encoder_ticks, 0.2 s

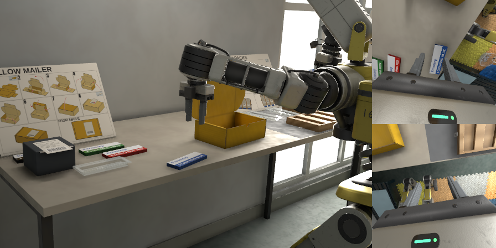R joints 147 68 -114 135 -64 93 60, 297 -239 223, 17 1 -99, 7 -100 0, 65. L joints 115 56 -112 104 -77 86 -35, 436 267 127, 1 0 -100, -99 -17 -1, 45. Torso joints 305. Base. Camera -578 1168 474, 74 -63 -26, -64 -77 4
3717,2826,756,3588,1324,3101,2730,65,3361,2682,774,3234,1174,3025,1650,45,305,0,0,2048

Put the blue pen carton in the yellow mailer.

3717,2826,756,3588,1324,3101,2731,65,3338,2733,757,3273,1135,3000,1647,69,305,0,0,2048
